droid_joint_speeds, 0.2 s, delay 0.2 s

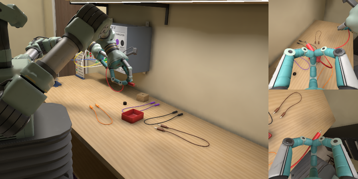R joints 135 -13 -119 78 -110 129 -20, 478 -10 258, 25 -63 -74, -76 -60 25, 0, tips 0 -10 133, 5 2 131, -7 6 134. L joints 121 74 -101 119 -84 43 -76, 513 230 290, 62 -66 -43, -53 -75 39, 1, tips 0 11 132, 5 -2 129, -8 -5 132. Torso joints 240. Base. Camera 119 -859 533, 40 86 -31, 91 -40 5

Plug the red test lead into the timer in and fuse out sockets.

[0.03, 0.14, 0.20, 0.26, -0.14, -0.37, -0.16, 1.00, 0.000, 0.000, 0.000, 0.000, 0.000, 0.000, 0.000, 0.000, 0.000, 0.00, 0.00, 0.00, 0.00, 0.00, 0.00, 0.00, 1.00, 0.000, 0.000, 0.000, 0.000, 0.000, 0.000, 0.000, 0.000, 0.000, 0.000, 0.000, 0.000, 0.00]
